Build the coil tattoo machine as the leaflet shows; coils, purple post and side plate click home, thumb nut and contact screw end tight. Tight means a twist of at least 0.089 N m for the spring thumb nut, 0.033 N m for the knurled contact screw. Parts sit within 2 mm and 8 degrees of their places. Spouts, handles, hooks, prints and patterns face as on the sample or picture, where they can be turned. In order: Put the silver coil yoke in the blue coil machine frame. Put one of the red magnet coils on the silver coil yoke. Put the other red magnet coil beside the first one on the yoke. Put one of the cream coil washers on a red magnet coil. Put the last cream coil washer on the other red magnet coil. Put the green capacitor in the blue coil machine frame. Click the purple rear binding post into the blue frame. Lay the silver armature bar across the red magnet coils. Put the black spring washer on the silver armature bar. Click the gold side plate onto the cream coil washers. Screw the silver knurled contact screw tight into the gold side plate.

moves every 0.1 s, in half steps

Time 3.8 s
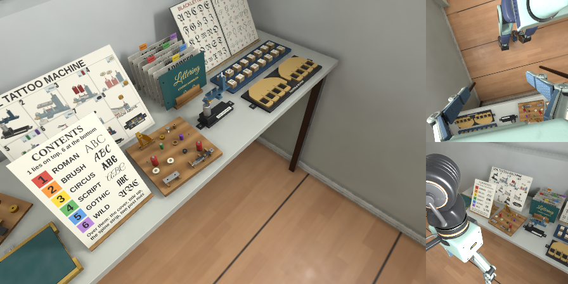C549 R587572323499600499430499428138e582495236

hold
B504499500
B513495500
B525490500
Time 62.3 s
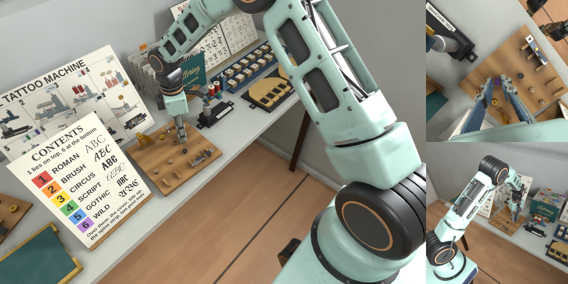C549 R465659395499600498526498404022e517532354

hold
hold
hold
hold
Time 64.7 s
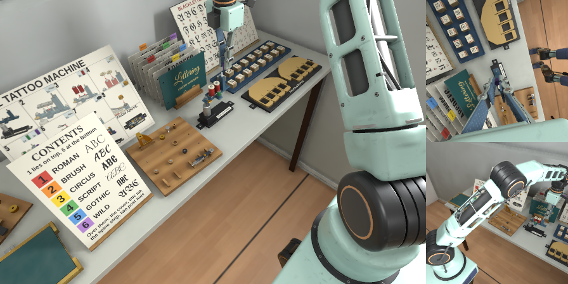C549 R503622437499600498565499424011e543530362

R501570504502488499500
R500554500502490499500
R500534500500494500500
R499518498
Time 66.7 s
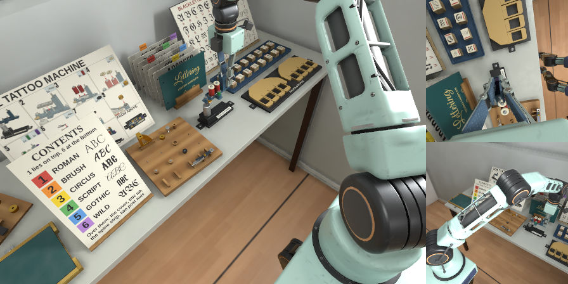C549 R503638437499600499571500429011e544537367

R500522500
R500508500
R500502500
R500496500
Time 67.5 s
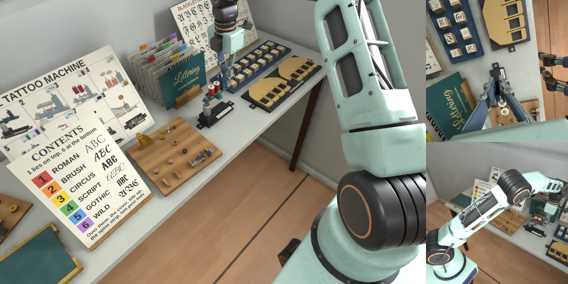C549 R503638437499600498571499430014e544536367

hold
hold
hold
hold
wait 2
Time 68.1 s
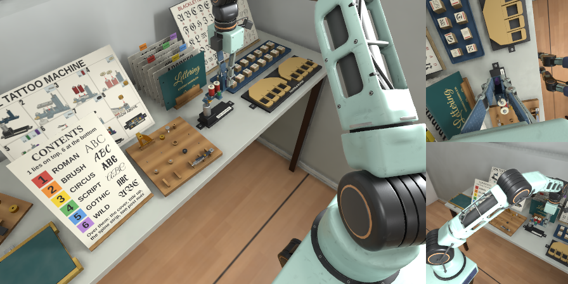C549 R503638437499600498571499430020e544536367

R500484500
R500466500
R500442500500502500500
R499426496
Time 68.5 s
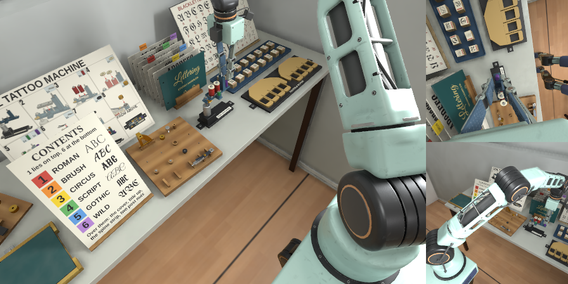C549 R503628437499600498571500429020e544533365

R492420477500502500500
R484428453500502500500
R476458427500502500500
R471490412500502500503
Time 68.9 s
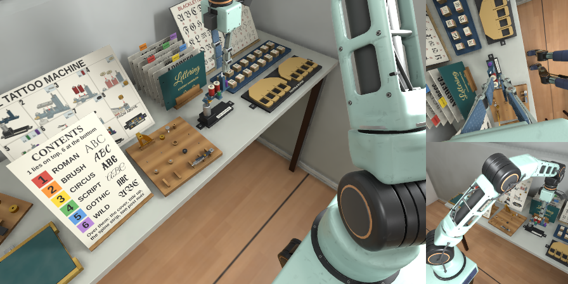C549 R499616425499600499570500428020e545522356

R469516408
R468530411499502498500
R468540411
R469546413498502501500
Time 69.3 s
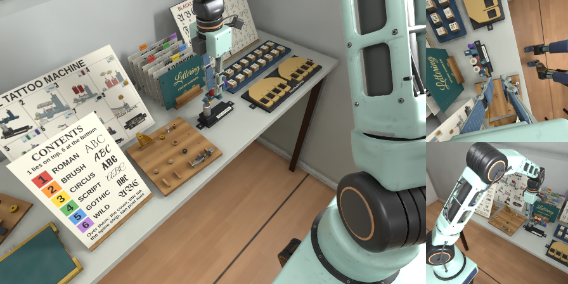C549 R493622408500600499569500428023e543514346

R471550416498502501500
R472554418498502501500
R472556420
R474558424500502500500
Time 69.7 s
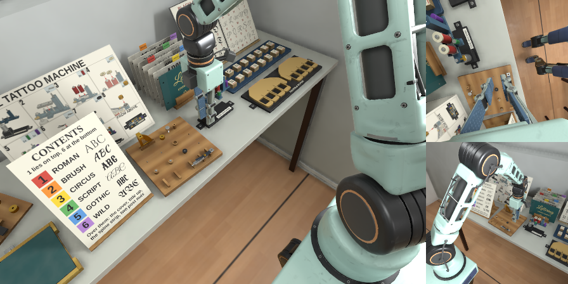C549 R486635388499600499568500426023e540512341

R475560425
R476560430498502501500
R479554442498502501500
R485548455
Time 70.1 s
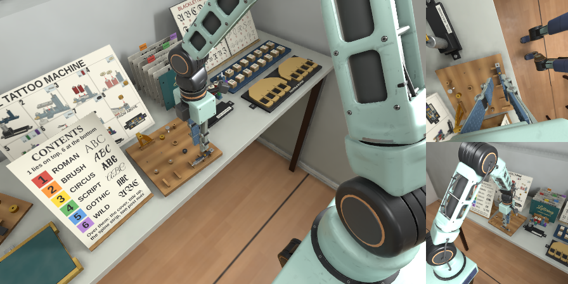C549 R482648374500600499567499425023e533513341

R490538471
R496526483500502500500
R498512494
hold
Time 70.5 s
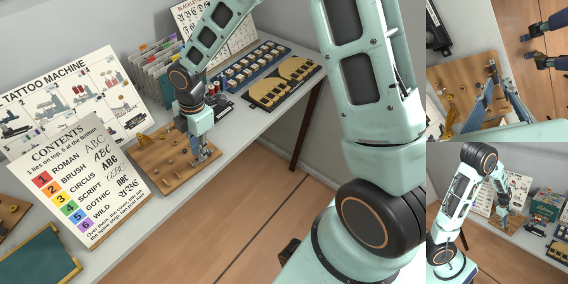C549 R481653370500600499566499425023e529515341

hold
R501508502
R499514503
R498520501
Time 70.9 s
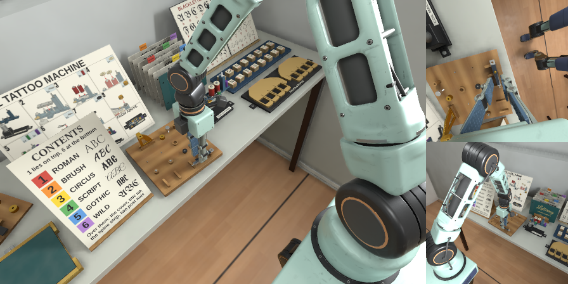C549 R481654371500600499566499425023e529516342

R500522500
R502520499
R500516500
hold
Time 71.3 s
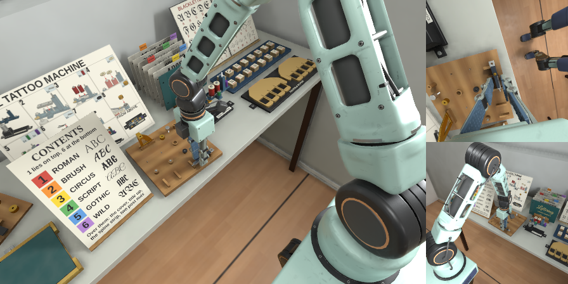C549 R481659371500600499566499425023e527518344

hold
R500500500500500500477
hold
hold
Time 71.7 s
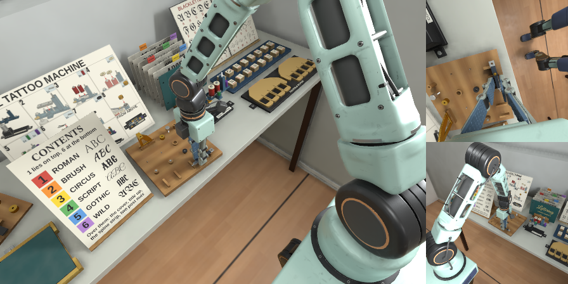C549 R481659371500600499566499425010e527518344

hold
hold
hold
hold
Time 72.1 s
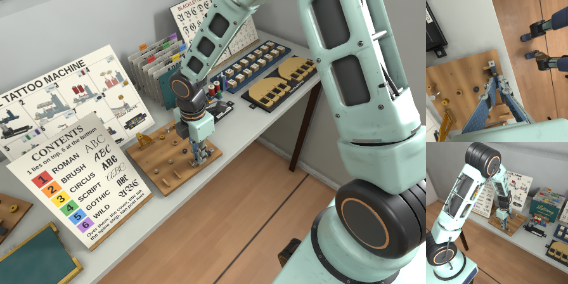C549 R481659371500600499566499425009e527518344

hold
hold
hold
R500484500
R499466503
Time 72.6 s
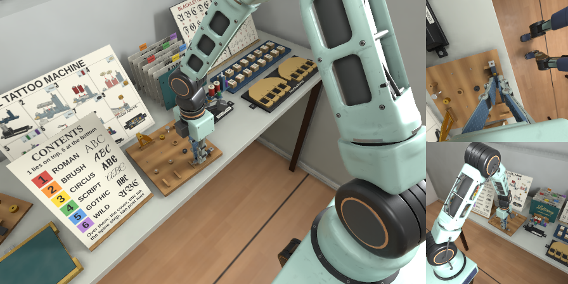C549 R481656371500600499566499425008e527517344

R505450523500498500500
R509442547
R513438568498498501500
R516440580499496498500
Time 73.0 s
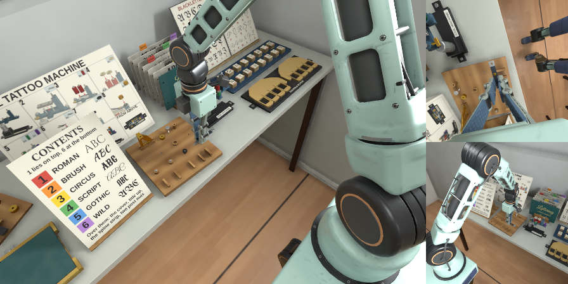C549 R483643382499600498567499426008e534514343

R518442586500496500500
R518446589500496500500
R519448591
R519452591502498499500
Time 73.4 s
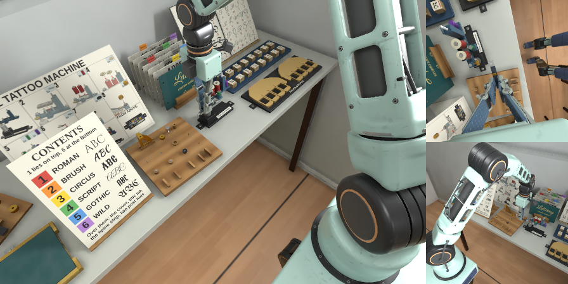C549 R487632402499600498569499428008e539516347

R519454591502496499500
R518460589
R516470580
R512480566501498502500
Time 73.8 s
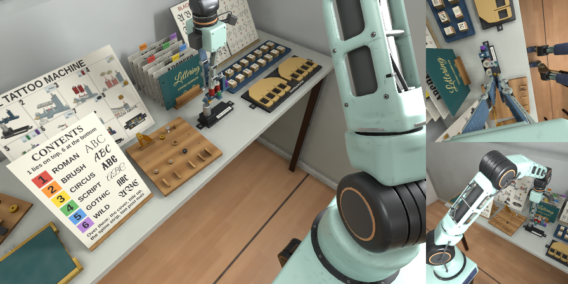C549 R490624418499600498570499429008e540522354

R509492547503498501500
R505504530
R502506513
R501502504
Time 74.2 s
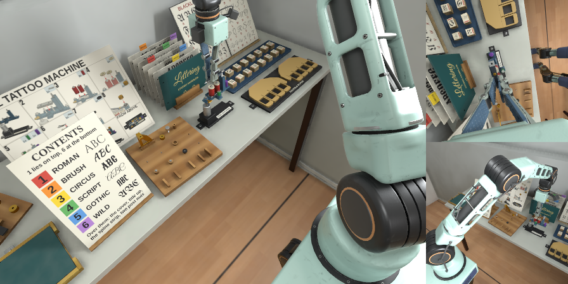C549 R491624425499600498571499430008e540526358

hold
hold
R499502498
R499504498
R499506498
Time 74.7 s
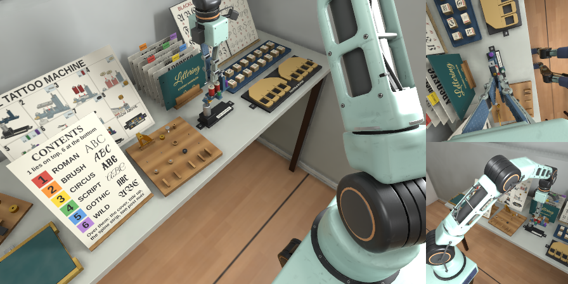C549 R491624425499600499571500430008e540526358

R500508500
R500512500
R500516500
R500518500
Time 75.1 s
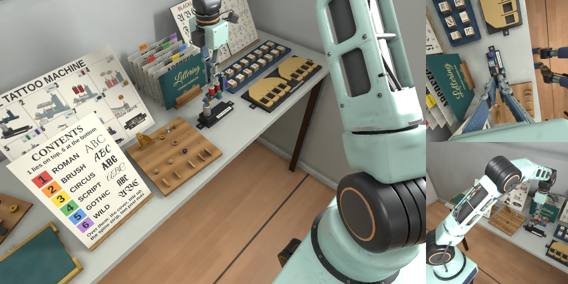C549 R491627425499600499571500430008e540526358

R500516500
R500510500
hold
hold
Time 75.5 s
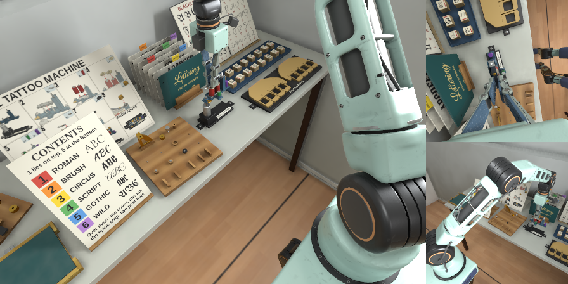C549 R491629425499600499571500430008e540527359

R500500500500500500510
R500500500500500500508
hold
hold
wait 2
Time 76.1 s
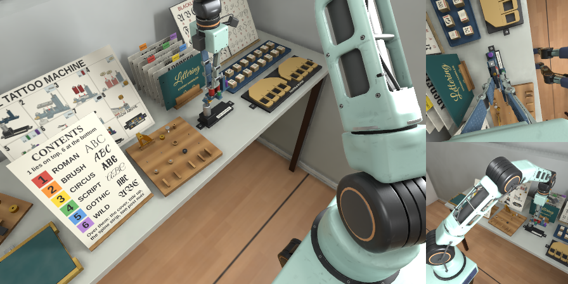C549 R491629425499600499571500430017e540527359

R500486500
R499470498
R496456493
R492458484
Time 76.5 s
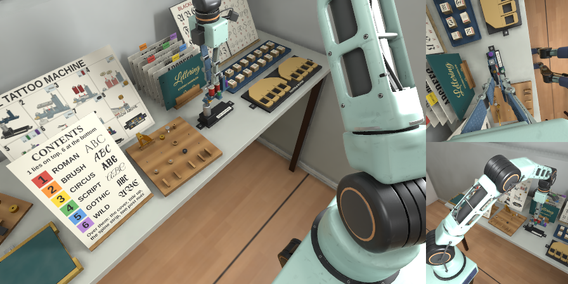C549 R491624424499600499571500430017e540525357

R478480459
R466512434499500498509
R460534424
R461548425
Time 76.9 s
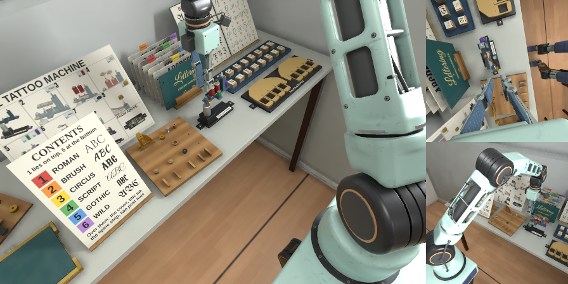C549 R485624412500600499571499430026e538520351

R465554428
R463556429
R464558430
R466560434
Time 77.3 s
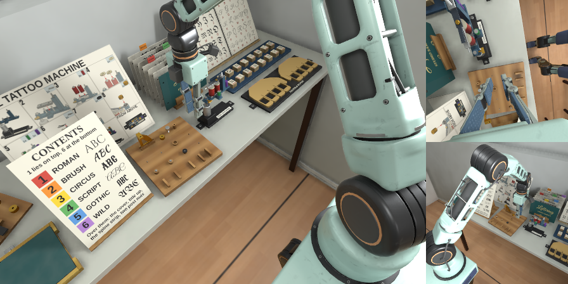C549 R478635398500600499571499430026e533519348

R466562436
R469560441
R474558450
R480548463
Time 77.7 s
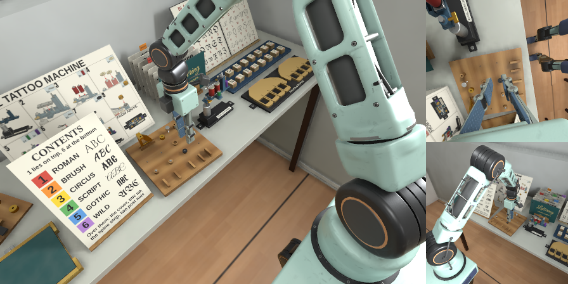C549 R470650384500600499571499429026e525522348

R487536477
R494526487
R498514494499500503500
hold
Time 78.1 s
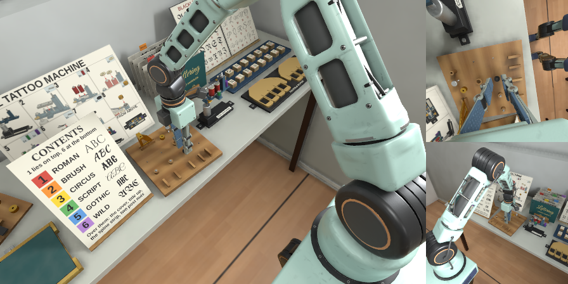C549 R468656380500600499571499429026e523524349

hold
R498498501
R498500501
R498506501
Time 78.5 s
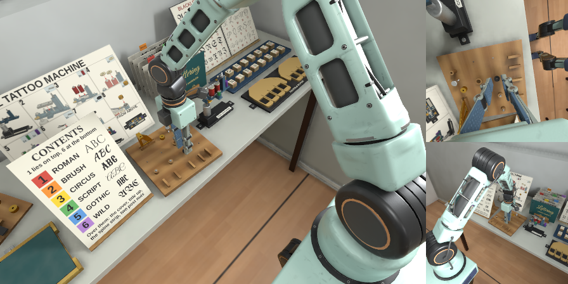C549 R468656380499600498571499429026e523524349

R500514500
R500514500
R500512500
hold
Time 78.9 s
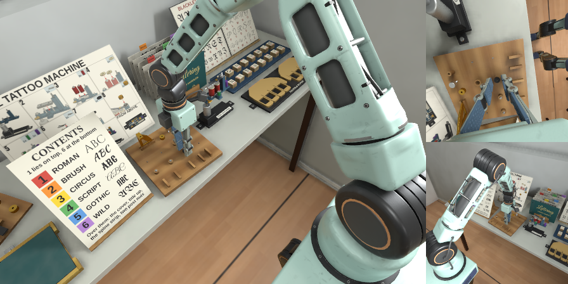C549 R468659380499600498571499429026e522525350

hold
R501498502500498500475
hold
R500500500
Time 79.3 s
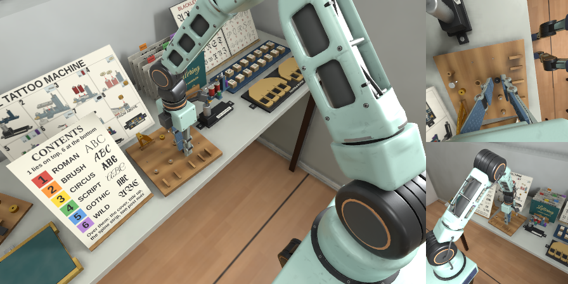C549 R468659380499600498571499430019e522525350

hold
hold
hold
hold
